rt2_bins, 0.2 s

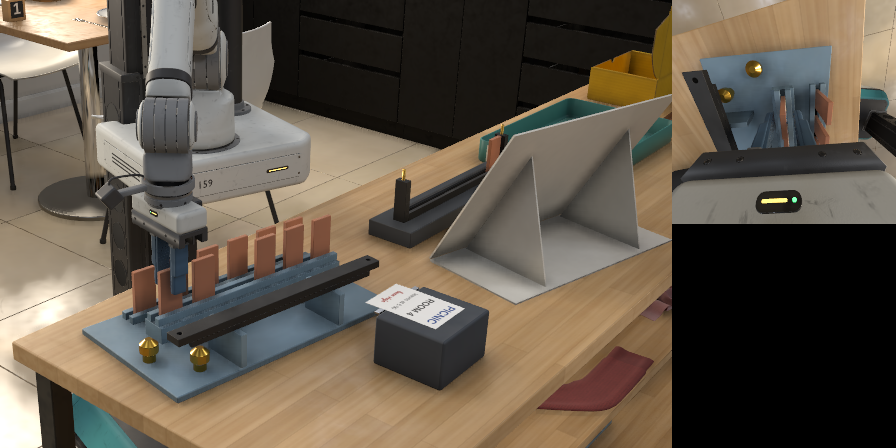R 570 -312 93, -1 -1 -100, -99 -15 1, 27. Base. Camera 1706 -864 732, -74 54 -40, 58 82 4

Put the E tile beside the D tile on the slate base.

0 128 128 128 128 128 128 255 128 128 128
